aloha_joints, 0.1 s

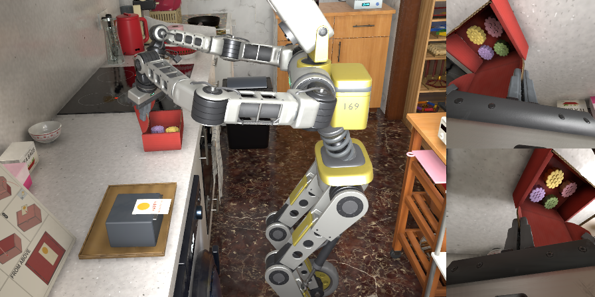R joints 91 27 -67 58 -89 91 -16, 606 -150 139, 17 35 -92, -75 65 11, 2. L joints 102 26 -88 75 -83 77 19, 574 73 138, 27 -28 -92, 52 84 -11, 2. Torso joints 369. Base. Camera 174 1309 684, 11 -88 -47, -99 -10 -5
[1.776, 0.452, -1.537, 1.303, -1.444, 1.342, 0.332, 0.02, 1.584, 0.465, -1.162, 1.013, -1.562, 1.590, -0.278, 0.02, 0.369, 0.000, 0.000, 0.000]

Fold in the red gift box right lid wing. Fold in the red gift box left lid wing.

[1.818, 0.435, -1.585, 1.386, -1.519, 1.343, 0.614, 0.00, 1.582, 0.518, -1.191, 1.193, -1.632, 1.553, 0.009, 0.00, 0.369, 0.000, 0.000, 0.000]
